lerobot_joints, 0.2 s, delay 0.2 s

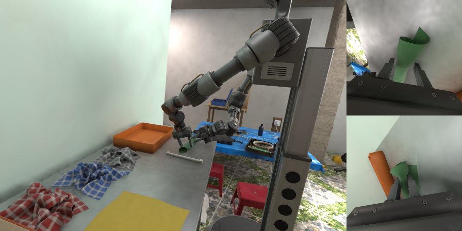R joints 25 17 -108 80 68 -51 -43, 442 -110 25, 83 3 -56, -56 -2 -83, 19. L joints 49 3 -75 45 -70 -10 35, 447 23 27, -28 -33 -90, 95 3 -31, 53. Torso joints 916. Base. Camera 143 1082 452, 35 -91 -21, -92 -38 8
{"right_j1.pos": 24.9, "right_j2.pos": 17.3, "right_j3.pos": -108.2, "right_j4.pos": 80.5, "right_j5.pos": 67.7, "right_j6.pos": -51.3, "right_j7.pos": -43.0, "right_grip.pos": 18, "left_j1.pos": 49.2, "left_j2.pos": 3.3, "left_j3.pos": -75.5, "left_j4.pos": 44.8, "left_j5.pos": -69.9, "left_j6.pos": -9.8, "left_j7.pos": 35.0, "left_grip.pos": 48, "t1.pos": 915.8, "forward.pos": 0.0, "left.pos": 0.0, "turn_left.pos": 0.0}

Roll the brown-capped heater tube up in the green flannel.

{"right_j1.pos": 24.9, "right_j2.pos": 17.3, "right_j3.pos": -108.2, "right_j4.pos": 80.5, "right_j5.pos": 67.7, "right_j6.pos": -51.2, "right_j7.pos": -43.0, "right_grip.pos": 16, "left_j1.pos": 48.7, "left_j2.pos": 3.5, "left_j3.pos": -75.5, "left_j4.pos": 45.1, "left_j5.pos": -69.6, "left_j6.pos": -9.9, "left_j7.pos": 35.0, "left_grip.pos": 43, "t1.pos": 915.8, "forward.pos": 0.0, "left.pos": 0.0, "turn_left.pos": 0.0}
